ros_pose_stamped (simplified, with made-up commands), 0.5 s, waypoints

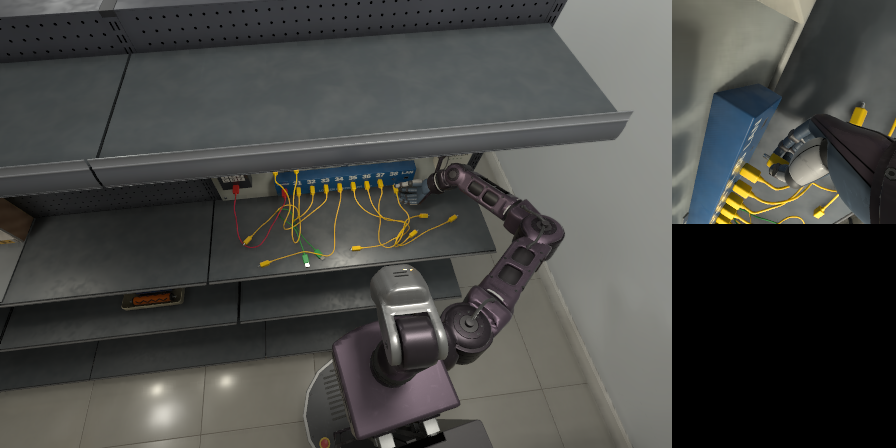R 557 -259 1135, 43 88 -20, 0 -23 -97, 9, tips 13 28 104, 18 49 106, 4 50 105, -10 45 102, -23 45 92. Base. Camera 4 100 2001, 48 -13 -87, -28 -96 -1
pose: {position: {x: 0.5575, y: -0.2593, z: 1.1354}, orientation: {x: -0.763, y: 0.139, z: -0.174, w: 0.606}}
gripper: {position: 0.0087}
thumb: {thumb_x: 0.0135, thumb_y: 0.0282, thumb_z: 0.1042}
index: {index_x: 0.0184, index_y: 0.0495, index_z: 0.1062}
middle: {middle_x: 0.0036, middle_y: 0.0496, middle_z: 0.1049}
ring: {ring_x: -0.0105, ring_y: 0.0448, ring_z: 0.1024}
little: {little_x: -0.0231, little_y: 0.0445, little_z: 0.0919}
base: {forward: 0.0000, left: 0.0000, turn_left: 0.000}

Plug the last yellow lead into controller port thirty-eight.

pose: {position: {x: 0.5731, y: -0.2615, z: 1.1352}, orientation: {x: -0.762, y: 0.140, z: -0.177, w: 0.607}}
gripper: {position: 0.0000}
thumb: {thumb_x: 0.0150, thumb_y: 0.0491, thumb_z: 0.0961}
index: {index_x: 0.0170, index_y: 0.0357, index_z: 0.1010}
middle: {middle_x: 0.0038, middle_y: 0.0448, middle_z: 0.1028}
ring: {ring_x: -0.0100, ring_y: 0.0419, ring_z: 0.1012}
little: {little_x: -0.0232, little_y: 0.0446, little_z: 0.0919}
base: {forward: -0.0001, left: -0.0002, turn_left: 0.000}
